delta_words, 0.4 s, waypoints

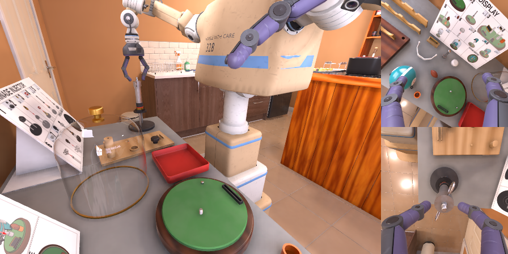R -255 105 847, 0 100 0, -85 0 -53, 46, tips 0 -32 145, 0 31 146. L 111 25 157, -46 83 -31, -85 -33 41, 126, tips 0 75 146, 0 -74 147. Base. Camera 1139, 0 39 92, 100 -1 0

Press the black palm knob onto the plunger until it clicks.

R right 39 up 26 near 72 ccw 9 open 1i500500500 L right 0 B500500500
